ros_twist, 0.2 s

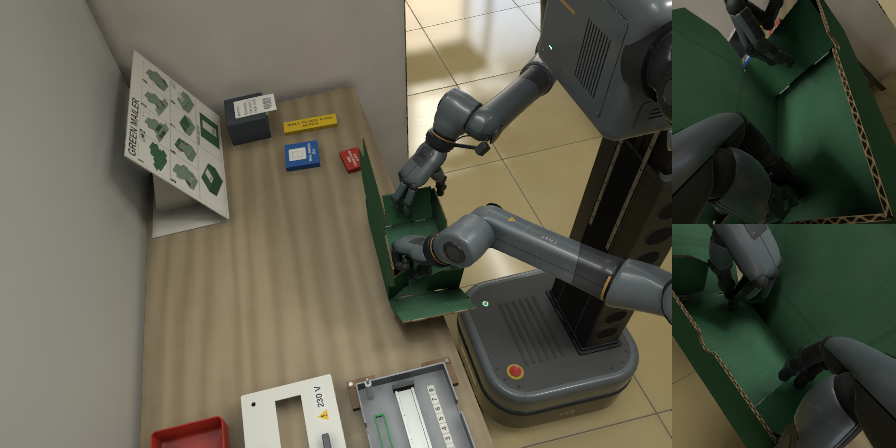R 366 -71 859, -4 -1 -100, 95 32 -4, 79, tips 16 0 124, 28 93 125, 6 98 124, -13 41 67. L 447 98 830, 28 10 -95, -40 92 -2, 0, tips 16 -39 123, 24 -53 126, 6 -51 122, -14 -43 56. Base. Camera 607 726 1776, -3 -65 -76, -98 18 -12

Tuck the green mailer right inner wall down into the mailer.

right_twist: {linear: {x: 0.005, y: -0.027, z: -0.004}, angular: {x: 0.03, y: -0.08, z: 0.53}}
right_gripper: {position: 0.078}
right_thumb: {thumb_x: 0.000, thumb_y: 0.000, thumb_z: 0.000}
right_index: {index_x: 0.000, index_y: 0.000, index_z: 0.000}
right_middle: {middle_x: 0.000, middle_y: -0.006, middle_z: 0.001}
right_ring: {ring_x: 0.000, ring_y: 0.000, ring_z: 0.000}
left_twist: {linear: {x: 0.000, y: 0.000, z: 0.000}, angular: {x: 0.00, y: 0.00, z: 0.00}}
left_gripper: {position: 0.000}
left_thumb: {thumb_x: 0.000, thumb_y: 0.000, thumb_z: 0.000}
left_index: {index_x: 0.000, index_y: 0.000, index_z: 0.000}
left_middle: {middle_x: 0.000, middle_y: 0.000, middle_z: 0.000}
left_ring: {ring_x: 0.000, ring_y: 0.000, ring_z: 0.000}
cmd_vel: {linear: {x: 0.000, y: 0.000}, angular: {z: 0.00}}
